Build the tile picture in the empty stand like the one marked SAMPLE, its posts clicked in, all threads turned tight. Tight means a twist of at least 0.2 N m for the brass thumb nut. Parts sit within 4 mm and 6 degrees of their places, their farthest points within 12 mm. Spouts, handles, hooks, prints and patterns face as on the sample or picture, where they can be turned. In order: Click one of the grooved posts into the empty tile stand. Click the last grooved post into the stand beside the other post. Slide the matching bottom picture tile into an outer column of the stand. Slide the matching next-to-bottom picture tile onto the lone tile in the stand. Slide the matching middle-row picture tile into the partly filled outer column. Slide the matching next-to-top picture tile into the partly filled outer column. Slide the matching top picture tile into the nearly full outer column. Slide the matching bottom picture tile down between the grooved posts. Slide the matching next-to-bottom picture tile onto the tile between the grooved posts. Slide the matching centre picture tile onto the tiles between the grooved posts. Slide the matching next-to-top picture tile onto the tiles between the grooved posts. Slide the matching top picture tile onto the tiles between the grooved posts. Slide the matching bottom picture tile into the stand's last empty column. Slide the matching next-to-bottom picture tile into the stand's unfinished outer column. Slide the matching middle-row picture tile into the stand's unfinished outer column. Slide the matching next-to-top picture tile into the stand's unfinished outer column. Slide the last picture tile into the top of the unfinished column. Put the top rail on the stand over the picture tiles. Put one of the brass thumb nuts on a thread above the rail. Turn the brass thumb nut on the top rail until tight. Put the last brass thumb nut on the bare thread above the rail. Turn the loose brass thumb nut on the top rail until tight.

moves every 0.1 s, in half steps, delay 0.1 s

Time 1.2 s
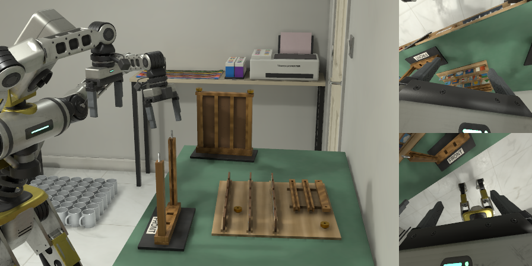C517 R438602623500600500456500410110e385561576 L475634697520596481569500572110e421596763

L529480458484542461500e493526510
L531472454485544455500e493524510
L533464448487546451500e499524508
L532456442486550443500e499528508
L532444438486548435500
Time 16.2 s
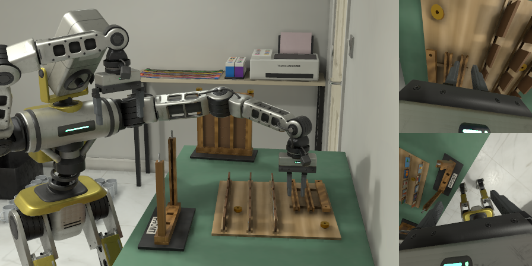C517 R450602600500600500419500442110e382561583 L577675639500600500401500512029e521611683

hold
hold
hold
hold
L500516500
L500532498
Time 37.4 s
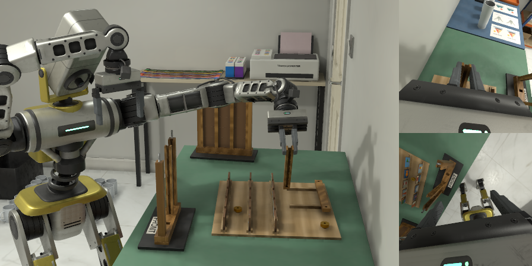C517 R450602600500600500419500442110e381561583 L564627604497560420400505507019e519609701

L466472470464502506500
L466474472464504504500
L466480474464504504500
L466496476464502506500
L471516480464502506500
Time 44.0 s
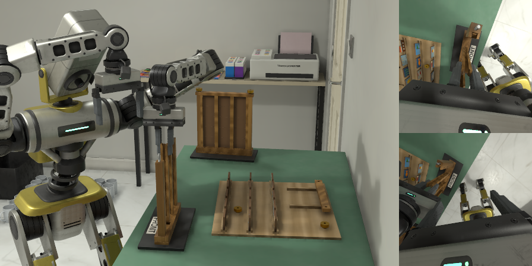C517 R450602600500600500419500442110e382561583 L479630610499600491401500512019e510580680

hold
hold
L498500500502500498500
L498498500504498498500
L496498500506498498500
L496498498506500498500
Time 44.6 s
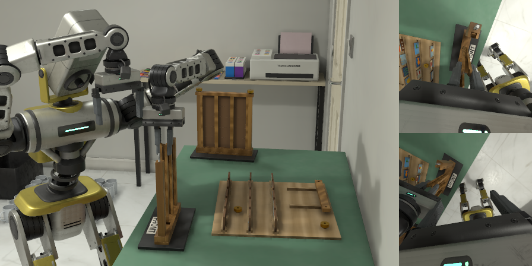C517 R450602599500600500419500442110e381561583 L478630610499600493401500512019e509580680

hold
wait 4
L502504500
L504508500
L504510498
L504510498
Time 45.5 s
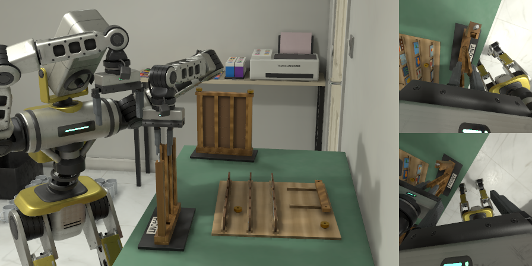C517 R450602599500600499419499442110e382561583 L478631610498600494401499512019e509580679

L502512500
L502512500
L500514498504496496500
L498514496506496496500
L498512496
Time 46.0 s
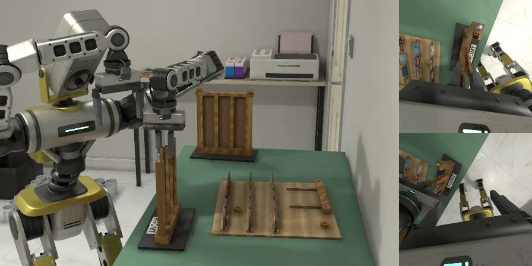C517 R450602599499600499419499442110e382561583 L479633610499600494401499512019e510581678

L498508498
hold
hold
L498512498
L498520498
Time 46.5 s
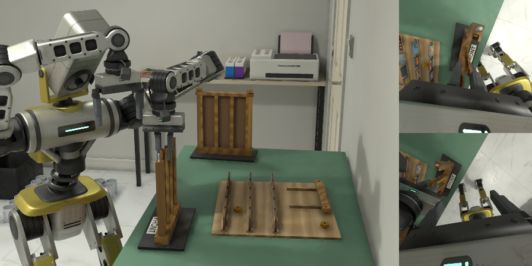C517 R450603599498600499418498442109e382561583 L478634610499600495401500511019e510581678

L500526500
L500528500
L498526500
L498528500
L500530500
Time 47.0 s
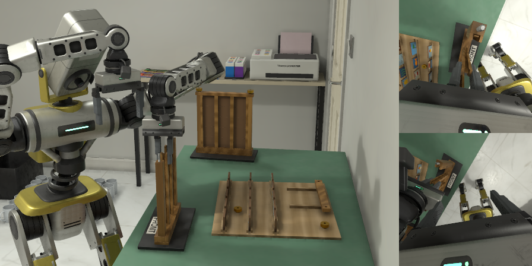C517 R450602600500600499419499442110e382561583 L478637610500600495401501511020e510582677

hold
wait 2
L500520500
L500512500
L500504500
L498498500
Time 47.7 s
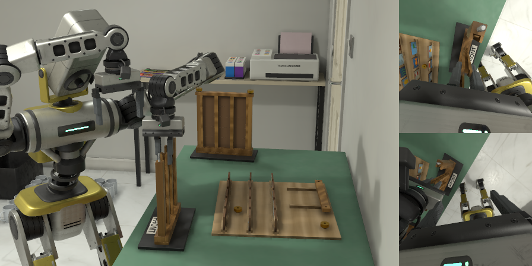C517 R450602600500600500419500442110e381561583 L478637610500600495401501510020e510582677

L498496498
hold
hold
hold
L500496498500500498517
hold
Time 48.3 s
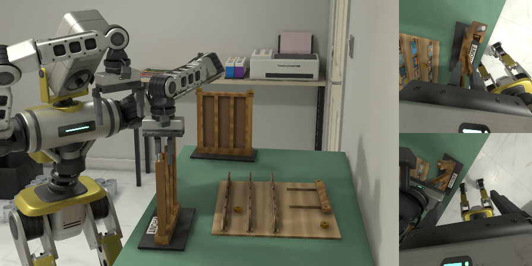C517 R451602600500600500419500442110e382561583 L478637610500600496401500510019e510582677

hold
L500500500502500500500
L500488502
L500468502e490484505
L502454508500494500483
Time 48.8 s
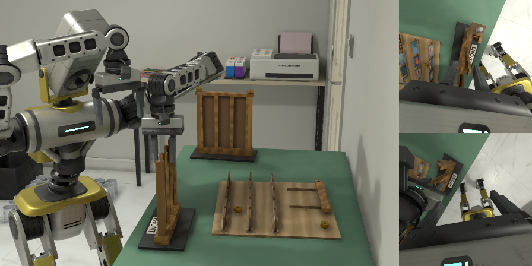C517 R451602600501600500419501442110e382561583 L478635610501600497401501511036e510581676

L503446516500484504500
L508450526499474508500
L514458531497466510500
L518468535495464512500
L516474533493464516500
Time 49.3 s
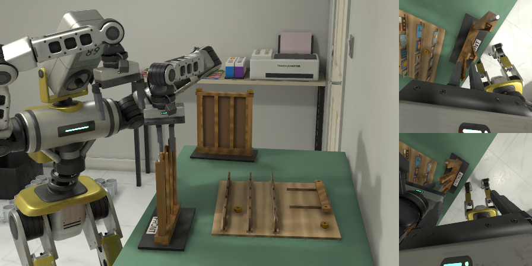C517 R452598601508600504420509441110e380561583 L480629616504600502401504490019e508578680

L516476533491462521500
L518478535488462525500
L516498537491464523500e514528563
L512504535497464514500
L510502533501464510500
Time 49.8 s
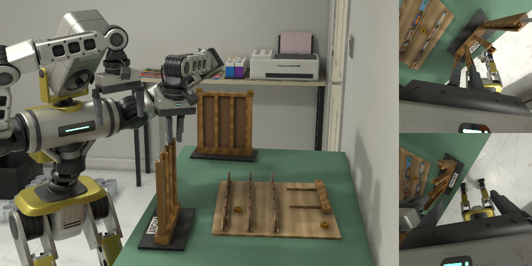C517 R451602600501600500419501442110e381562582 L485626626494600499410494457019e510581693

L512500533502464508500
L516500535502464508500
L514502535502464506500
L514502533502464506500
L514504533502464506500
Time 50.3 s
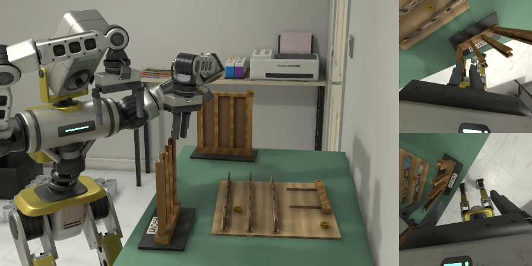C517 R450602600500600500419500442110e381561583 L488626635487599497431489429019e511587704

L514506533500466506500
L514506531498466506500
L514508531500464506500
L516510533500464506500
L521514543498466506500
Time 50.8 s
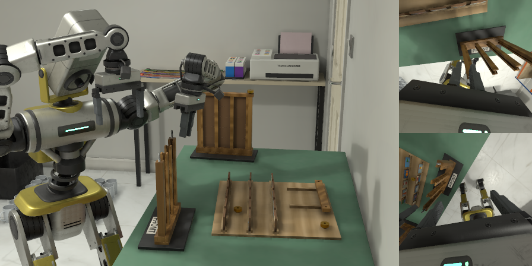C517 R450602600500600500419500442110e381561583 L492628644483598491459485410019e512597715

L528520558498466504500
L532526570498472504500
L535528576498482502500
L530526568500492502500e477574542
L521518549e476530536
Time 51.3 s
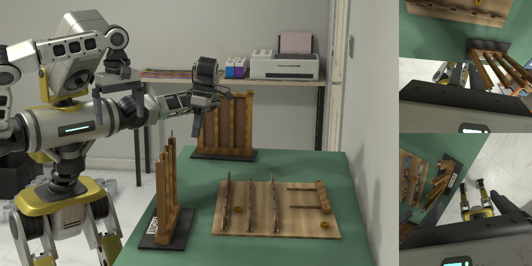C517 R450602600500600500419500442110e381561583 L499633659482597485483482403019e509619728

L514512533502500500500e478504529
L509506517e487500517
Le496498504
hold
hold
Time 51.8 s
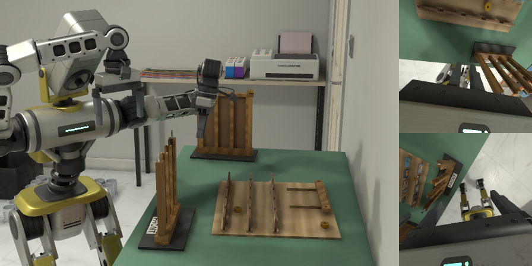C517 R450602600500600500419500442110e381561583 L503636667482597485484482403019e504624734

L500500500
R500494500e500494500 L500492500e500492500
R500480500e500482500 L500480500e500480500
R500466500e500468500 L500466500e500468500
R500454500e500460502 L500454500e502458498
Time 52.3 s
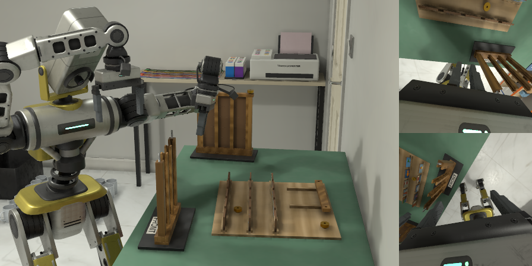C517 R450600600500600500419500442110e382560583 L503634667482597485484482403019e504621734

R500452500e502458502 L500452500e502456498
R500454500e500458502 L500454500e502458498
R500458500e500460500 L500458500e500460500
R500462500e500460500 L500462500e500460500
R500462500e500460498 L500464500e500462500
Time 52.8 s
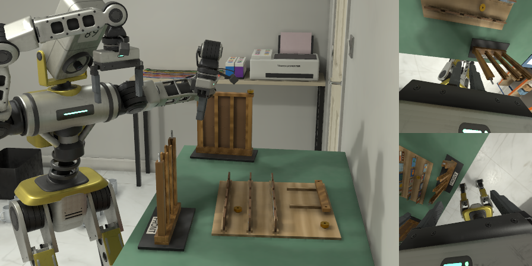C517 R450586600500600500419500442110e382548583 L503621667482597485484482403019e505610733

R500458500e500458500 L500458500e500458500
R500458500e500458500 L500458500e500458500
R500460500e500458500 L500460500e500458500
R500464500e500460498 L500462500e498460502
R500472500e498462496 L500472500e496464504
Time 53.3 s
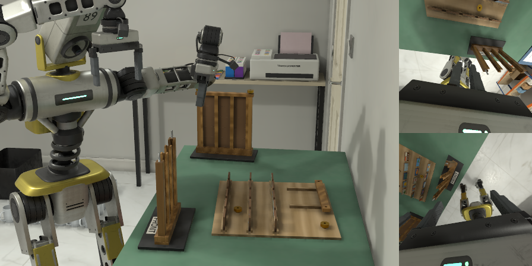C517 R450575600500600500419500442110e382537583 L503609667482597485484482403019e505599733

R500484500e498476496 L500486500e496478504
R500496500
hold
L500498500
hold
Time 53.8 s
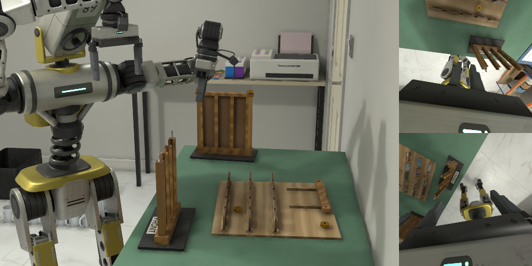C517 R450573600500600500419500442110e382532583 L503607667482597485484482403019e504594734

hold
L501502514500494500500e489504515
L502504536500486502500e468500536
L504504562500478504500e445502556
L505504584500472506500e424502567
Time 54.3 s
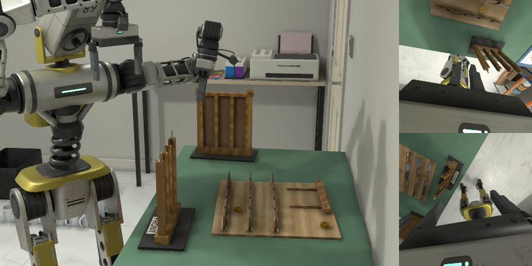C517 R450572600500600500419500442110e382532583 L503607672482597484491482402019e501594738

L506506596502466506500e406498572
L508508600502464506500e396490567
L508508600501464508500e391480557
L506508602501464508500e391468545
L506508602502464508500e392454533
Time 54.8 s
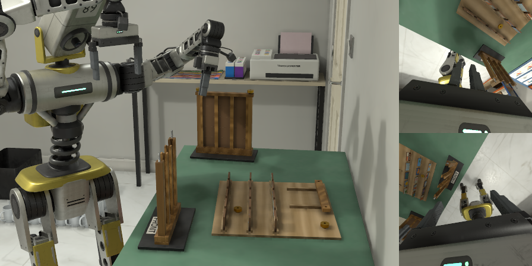C517 R450572600500600500419500442110e382532583 L505609696482596479520483404019e475592755

L508510602502464506500e403442518
L510508600502464506500e420454509
L510506602502464506500e446478503
L508508602500464506500e462498502
L508510602500462506500e476508502
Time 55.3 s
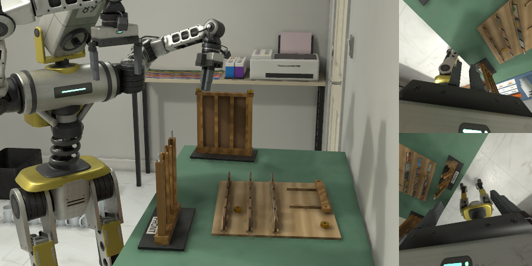C517 R450572600500600500419500442110e382532583 L508611727484595474556487418019e452582760

L508510602502462508500e492520502
L508508602502464508500e502518502
L510510602502464508500e504498500
L510510602502464508500e508478498
L510508600502464506500e512456495
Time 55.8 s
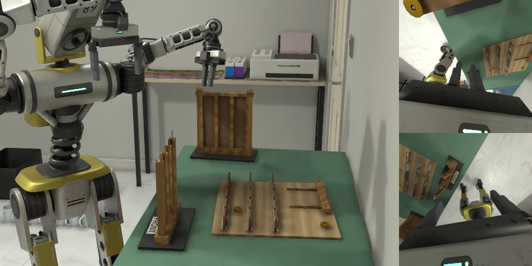C517 R450573600500600500419500442110e382532583 L510614755487594469581492442019e449584761

L510510600502464506500e519444491
L510510598502464508500e535444486
L512510591502468506500e551456485
L511508575502474504500
L510506556502480504500
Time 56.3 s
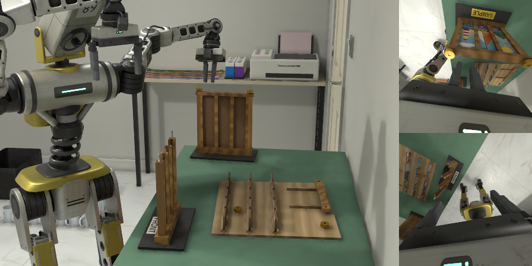C517 R450572600500600500419500442110e382532583 L512616781492594467596498471019e456571758

L506504530500488502500
hold
L502502500
hold
hold
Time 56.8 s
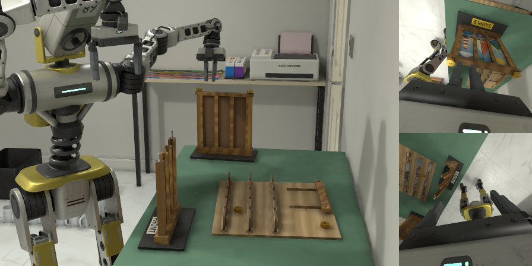C517 R450572600500600500419500442110e382532583 L513616787494594466598499478019e463572757

hold
hold
L501500486502508500500
L504500470502516500500
L507498453502524500500
L508500443504530498500
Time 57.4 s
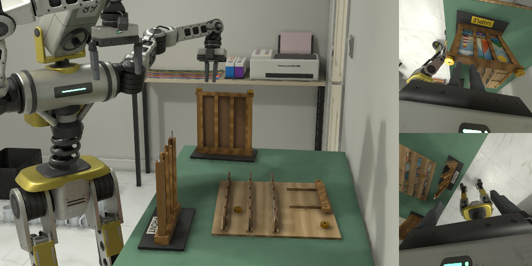C517 R450572600500600500419500442110e382532583 L513616784491594468596499473019e461571757

L510500435504534498500
L510500433504536498500
L510502433504536498500
L510504433502536498500
L510506433502536498500e502506502
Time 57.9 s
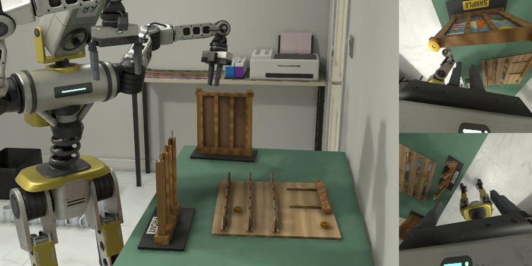C517 R450572600500600500419500442110e382532583 L515616768485596475585499447019e456568757

L512512435504536498500e506506502
L512518437502536496500
L512522437502538496500
L512524437502538496500
L512526439502536498500
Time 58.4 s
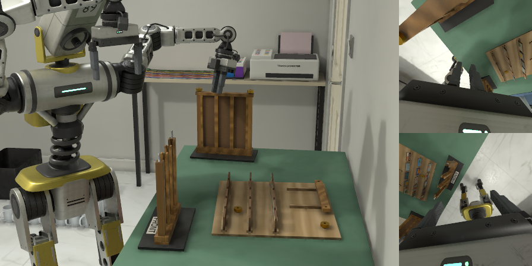C517 R450572600500600500419500442110e382532583 L519620749480597485558500419019e458569757

L512528439502536498500
L512530437500536496500
L512530437500536494500e526518498
L510528439500536496500
L512528439500536496500
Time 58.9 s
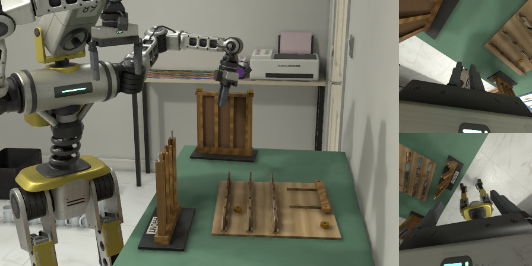C517 R450572600500600500419500442110e382532583 L522628732479598494527499404019e465571756

L512528437500536496500
L512530437500536496500
L512530439498536496500
L514528439498536494500
L512528437500536494500e545520483
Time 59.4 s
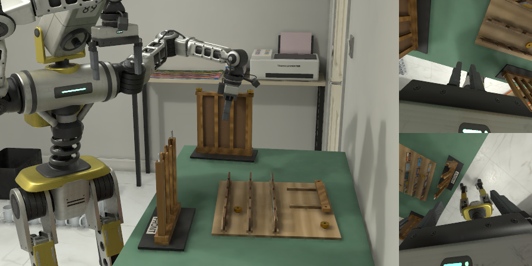C517 R450572600500600500419500442110e382532583 L525636715482598500493499400019e475574754

L512528437500536496500
L514528437500536496500
L514528437500536496500
L512528437498536496500
L512530437498536496500
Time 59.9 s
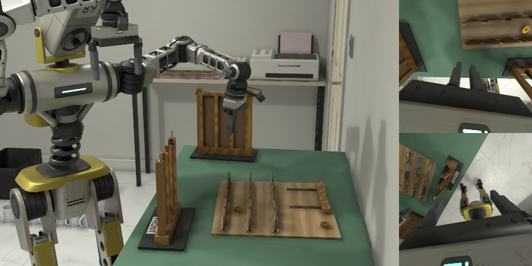C517 R450572600500600500419500442110e382532583 L529644698487599506459500409019e488579747

L514530437498536494500
L514528437498536496500
L514528437496536496500
L514528435496536498500
L512528435496536498500
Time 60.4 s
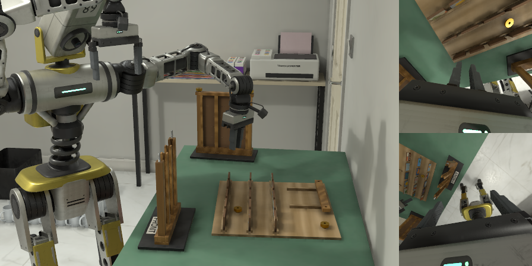C517 R450572600500600500419500442110e382532583 L532652680492599507430500428019e501584738

L512528435496536496500
L512528437496536496500
L514528437496536498500
L514528435496536498500
L512530435496536498500
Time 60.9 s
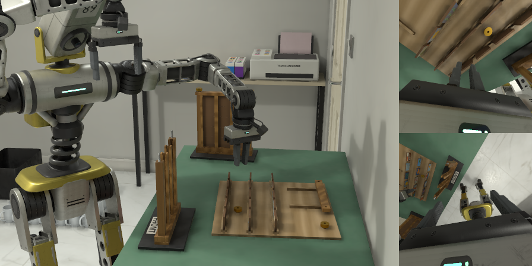C517 R450572600500600500419500442110e382532583 L536660663496600505410499456019e511592725

L512528435496536498500
L512528435496536498500e521520449
L512528435496536496500
L512526439496534496500
L511526445496532498500
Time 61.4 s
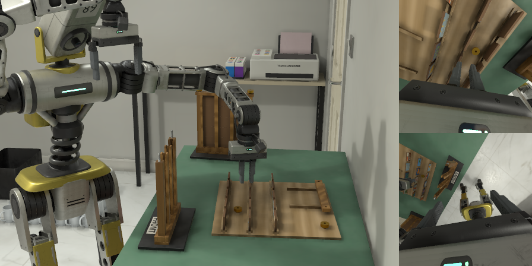C517 R450572600500600500419500442110e382532583 L539668645499600503401500489019e517599710

L509520457496524498500
L506512470498516500500
L503506486498508500500
L500502496
hold
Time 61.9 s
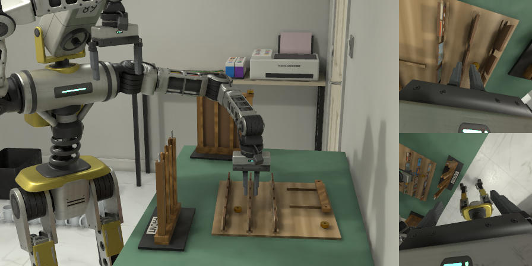C517 R450572600500600500419500442110e382532583 L541672634500600500400500509019e519603701

hold
L500500500
hold
hold
L498516500
L498532500
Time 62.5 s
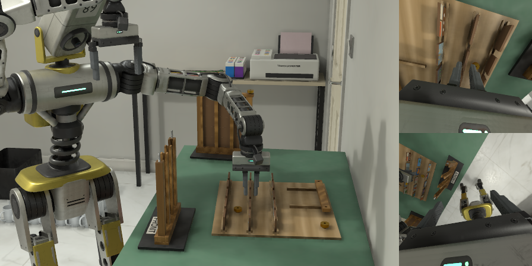C517 R450572600500600500419500442110e382532583 L541672634500600500400500509019e519603702

L500542502
L500544500502502500500
L500540500
L500532500500500500500
L500518500
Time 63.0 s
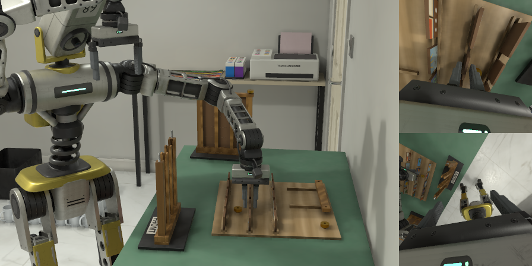C517 R450572600500600500419500442110e382532583 L541683635500600501400500510019e519607699

hold
hold
L500500500500500500496
hold
L500500500500500500496
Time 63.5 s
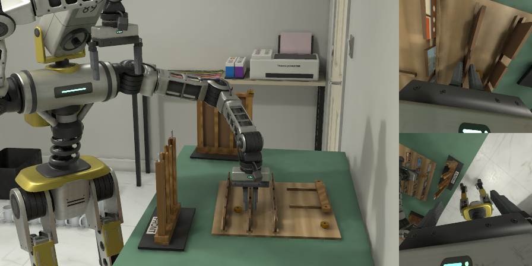C517 R450572600500600500419500442110e382532583 L541685635500600501400500510015e518607699

hold
L500500500500500500497
hold
L500500500500500500497
hold
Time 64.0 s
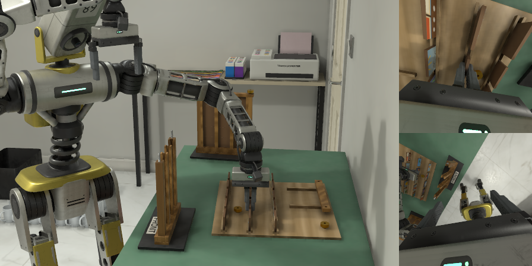C517 R450572600500600500419500442110e382532583 L541685635500600501400500510007e518607699

hold
hold
L500476500
L498450500500500500506
L492426501
L480412499
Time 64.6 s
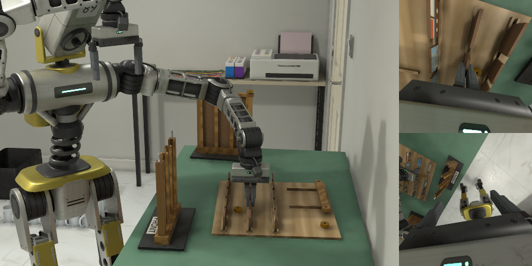C517 R451572600500600500419500442110e382532583 L541681635500600501400500510005e519606700

L456408499
L434414498
L424420497
L422422497500502500500
L422424497
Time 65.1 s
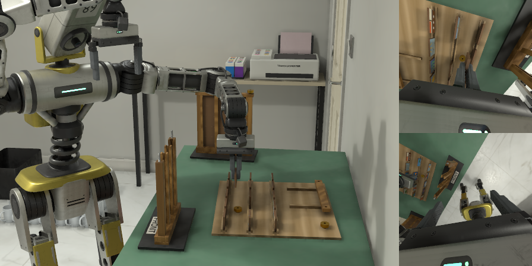C517 R450572600500600500419500442110e382532583 L530658634501600500400501510006e519599705

L422424497
L420422495
L420422495e508478473
L420424495
L418428495
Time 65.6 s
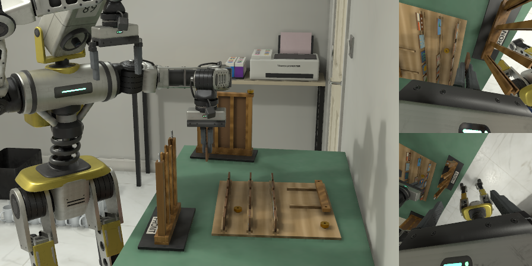C517 R450572600500600500419500442110e382532583 L506635633501600500401501510006e520594703

L414444495500502502500
Re500498500 L414462495e507478447
L428480497e503474460
L448494497e500480468
L472500498
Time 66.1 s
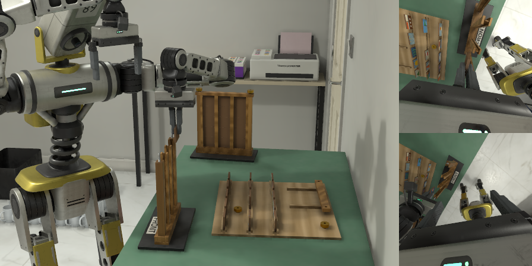C517 R450572600500600500419500442110e382532583 L486622632501600500401501511006e521588690

hold
hold
hold
hold
L500510500500500500508
L500520500
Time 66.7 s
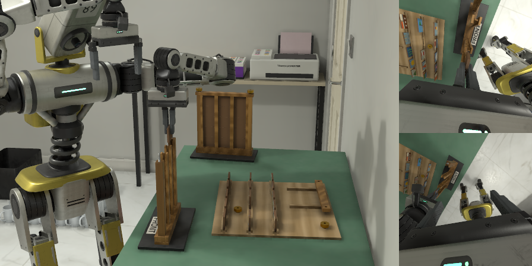C517 R450572600500600500419500442110e382532583 L481622632500600500401500511006e521587688

L500526500
L498532500
L498546500
L498558500500502502500
L498556500501500508500
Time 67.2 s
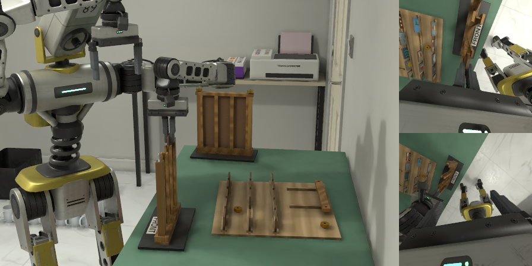C517 R450572600500600500419500442110e382532583 L481630632501600500401501511006e521591689

L498544500501500516500
L496524500504500526508
L494508500504500534508
L494502498504500538508
L494500498505500540508
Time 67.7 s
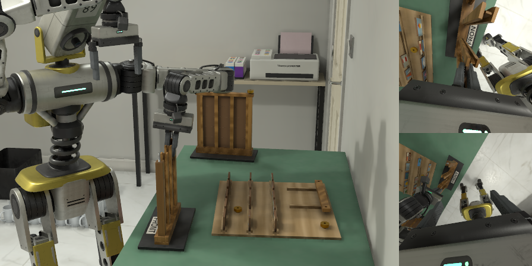C517 R450572600500600500419500442110e382532583 L480639632484599502402484511009e521596695

L494498500505500540508
L494498500505500540508
L494498500505500540508
L494496498505500540508
L496496498505500540508
